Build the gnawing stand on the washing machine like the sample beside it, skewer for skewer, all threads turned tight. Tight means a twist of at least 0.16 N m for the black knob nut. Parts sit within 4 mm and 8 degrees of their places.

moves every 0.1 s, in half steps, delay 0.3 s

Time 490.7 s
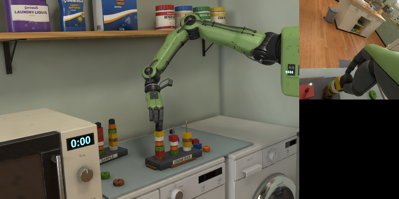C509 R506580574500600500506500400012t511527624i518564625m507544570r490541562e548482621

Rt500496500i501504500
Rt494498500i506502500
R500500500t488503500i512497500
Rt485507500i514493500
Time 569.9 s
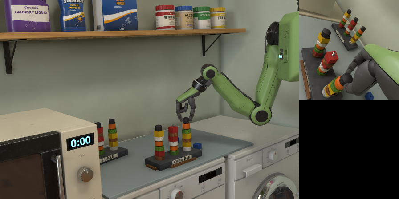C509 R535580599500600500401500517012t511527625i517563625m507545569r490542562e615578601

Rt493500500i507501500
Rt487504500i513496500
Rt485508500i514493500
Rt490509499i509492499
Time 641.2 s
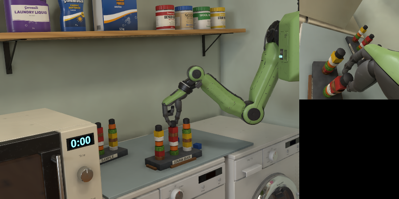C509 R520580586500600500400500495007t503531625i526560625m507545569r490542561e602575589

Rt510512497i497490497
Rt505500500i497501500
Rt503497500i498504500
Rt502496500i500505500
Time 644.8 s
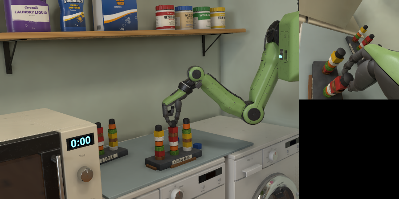C509 R520580586500600500400500495004t500533625i528558625m507545569r490542561e603575589

Rt513509497i494493496
Rt512511497i494492496
Rt512512497
Ri497490497
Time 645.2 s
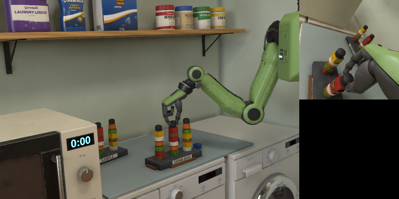C509 R520580586500600500400500495008t504530625i525560626m507545569r490542561e603575589

Rt505500499i498502500
Rt503497499i499504500
Rt501496499i500505500
Rt495498500i504502500
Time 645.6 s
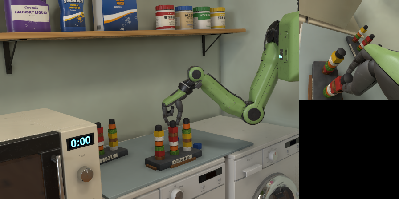C509 R520580586500600500400500495013t512527625i516564625m507545569r490542561e603575589

Rt489502500i511499500
Rt485506500i514494500
Rt487508500i512493500
Rt495509500i504492499
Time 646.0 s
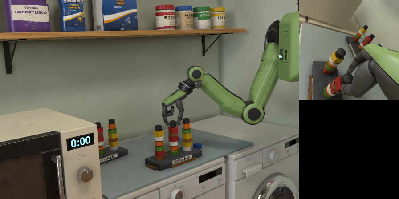C509 R520580586500600500400500495018t514523624i516568625m507545569r490542561e603575589

Rt504511500i497490499
Rt509512499i493488497
Rt511508500i495492498
hold
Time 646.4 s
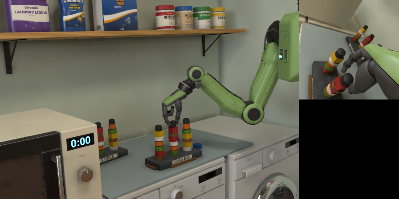C509 R520580586500600500400500495008t498531624i531561625m507545569r490542561e603575589

Rt511507499i495493497
Rt511507499i494493497
Rt512508498i493493497
Rt513509498i494492497
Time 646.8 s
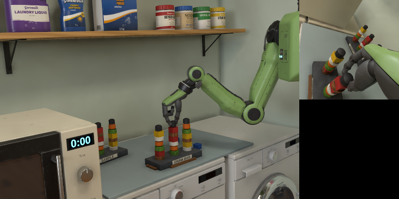C509 R520580586500600500400500495004t501533625i528558625m507545569r490542561e603575589

Rt513510497i494492497
Rt512511497i495491497
Rt511512497
Rt506501500i497501500
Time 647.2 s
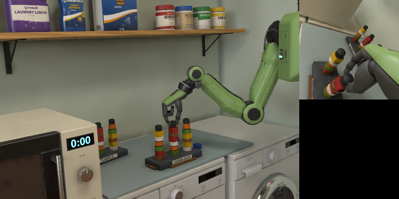C509 R520580586500600500400500495010t505529625i522562626m507545569r490542561e603575589

Rt504498499i498504499
Rt503497499i499505499
Rt498498499i503503499
Rt491500500i508500500
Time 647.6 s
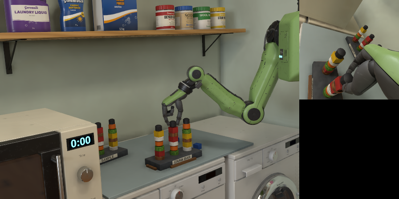C509 R520580586500600500400500495013t513526625i516564626m507545569r490542561e603575589

Rt485504500i513496500
Rt485507500i513493500
Rt492508500i508492500
Rt501510500i500491499
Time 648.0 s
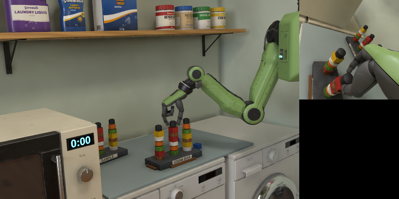C509 R520580586500600500400500495018t512524624i519568625m507545569r490542561e603575589

Rt508512500i495489498
Rt510512499i494489497
Rt510508500i495493498
Rt511507499i495493497
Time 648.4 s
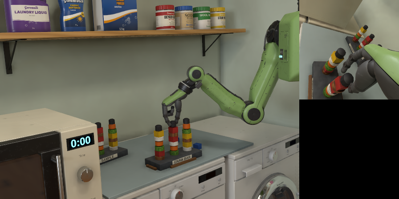C509 R520580586500600500400500495006t499532624i531559625m507545569r490542561e603575589

Ri494493497
Rt512508498i494493497
Rt512508498i493493497
Rt513509497i494492497
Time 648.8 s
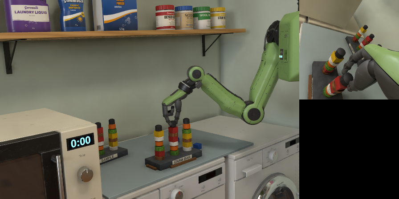C509 R520580586500600500400500495005t501532625i528559625m507545569r490542561e603575589

Rt512511497i494491497
Rt512512497i496490497
Ri497490497
Rt505499499i498503499
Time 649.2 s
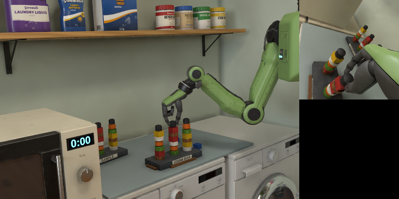C509 R520580586500600500400500495011t507528625i521562626m507545569r490542561e603575589

Rt502497499i499505499
Rt500497500i501505500
R500500500t494499500i506502500
Rt488502500i512498500
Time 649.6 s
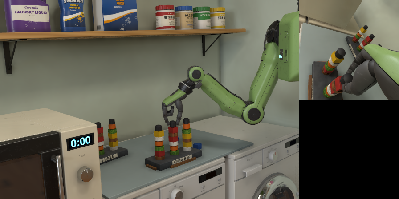C509 R520580586500600500400500495014t514526625i515564626m507545569r490542561e603575589

Rt485507500i514493500
Rt489508500i510492500
Rt497509500i503491500
Rt505511499i496490498
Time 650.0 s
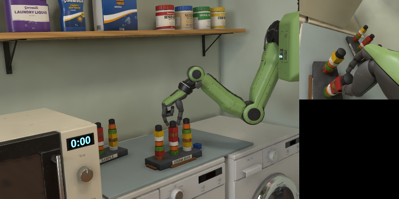C509 R520580586500600500400500495018t509524625i521568625m507545569r490542561e603575589

Rt509512499i493489497
Rt511508499i495492497
Ri495492497
Rt511507499i495493497
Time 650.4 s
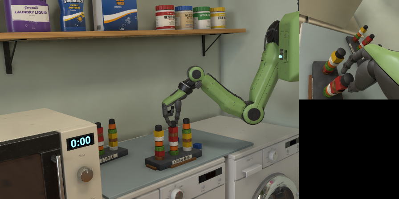C509 R520580586500600500400500495004t500532625i530558625m507545569r490542561e603575589

Rt511508499i494493497
Rt512509498i494493497
Rt513509497i494492496
Rt513510497i494491497
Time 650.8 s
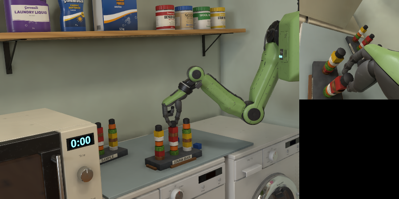C509 R520580586500600500400500495006t502531625i527559625m507545569r490542561e603575589

Ri495491497
Rt509513497i496490497
Rt504501499i497501499
Rt502498499i499504499
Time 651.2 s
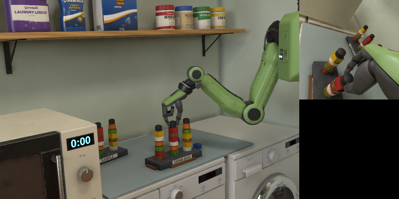C509 R520581586500600500400500495012t509527625i520563625m507545569r490542561e603575589

Rt500497500i500505500
Rt496498500i504503500
Rt490501500i510499500
Rt485505500i513495500
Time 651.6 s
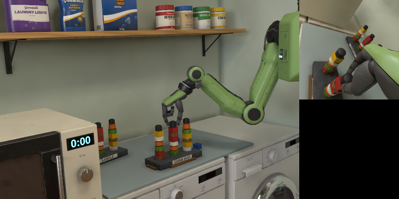C509 R520580586500600500400500495015t515525625i515566625m507545569r490542561e603575589

Rt486508500i512493500
Rt494509500i506492500
Rt503511499i499490498
Rt509512499i494488498
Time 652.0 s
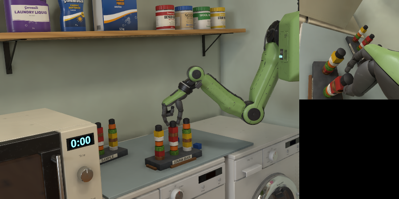C509 R520580586500600500400500495016t506525625i525567625m507545569r490542561e603575589

Rt511508500i494491498
Ri495493498
Rt511507499i495493497
Rt511508498i494493496
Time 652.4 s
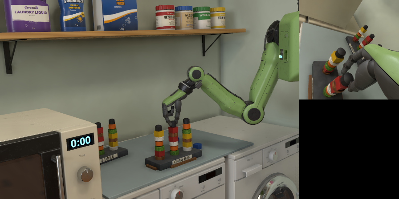C509 R520580586500600500400500495003t500533625i529557625m507545569r490542561e603575589

Rt512509498i494493497
Rt512509497i494493496
Rt512510497i494492497
Rt511511497i494492497
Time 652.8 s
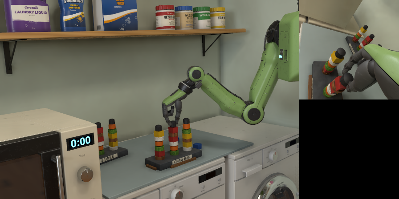C509 R520580586500600500400500495007t503530625i526559625m507545569r490542561e603575589

Rt510512497
Rt505501500i497501500
Rt503498499i499503500
Rt502496499i499505500
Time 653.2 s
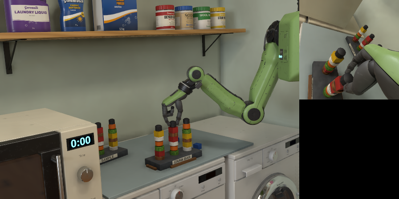C509 R520581586500600500400500495012t510527625i519563625m507545569r490542561e603575589

Rt499497500i501504500
Rt493500500i507502500
Rt487504500i513497500
Rt485508500i514493500
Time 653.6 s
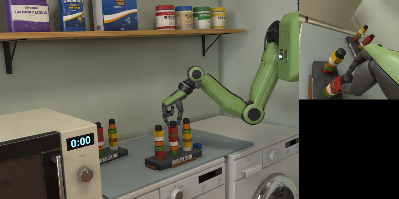C509 R520580586500600500400500495016t515525624i516566625m507545569r490542561e603575589

Rt490508500i509492500
Rt499509500i501491499
Rt507511499i495489497
Rt509512499i493489497
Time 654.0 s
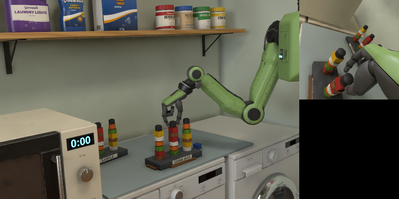C509 R520580586500600500400500495014t502527625i528565626m507545569r490542561e603575589

Rt510508500i495493498
Rt510507500
Rt511507499i495493497
Rt512508498i495494497
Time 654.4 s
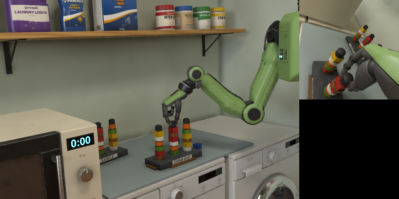C509 R520580586500600500400500495003t500533625i529557625m507545569r490542561e603575589

Rt512508497i493493496
Rt512509497i493493497
Rt512511497i494492497
Ri496491497
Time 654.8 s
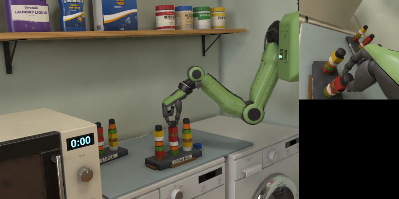C509 R520580586500600500400500495007t503530625i526559626m507545569r490542561e603575589

Rt509513497
Rt504500499i498503500
Rt502496499i499505500
Ri500505500
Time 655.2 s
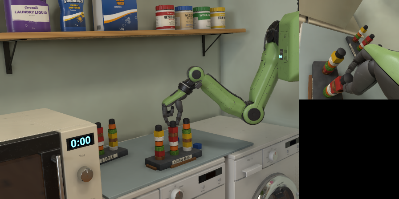C509 R520581586500600500400500495012t511527625i517563625m507545569r490542561e603575589

Rt496498500i505503500
Rt489502500i511499500
Rt485506500i514495500
Rt487508500i512493500
